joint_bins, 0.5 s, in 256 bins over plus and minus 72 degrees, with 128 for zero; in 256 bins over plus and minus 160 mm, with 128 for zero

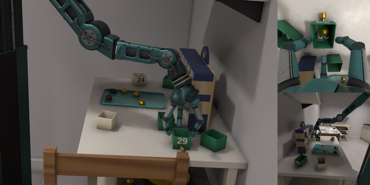R joints -12 37 51 -12 -50 -161, 634 102 43, 0 0 -100, -100 4 0, 74, tips 0 -45 153, 39 23 152, -39 23 152. Torso joints 783. Base. Camera 1025 -971 583, -43 83 -35, 87 48 7

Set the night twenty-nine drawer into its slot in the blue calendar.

128 128 128 128 128 128 59 128 142 125 111 118 123 144 118 124 128 128 128 128
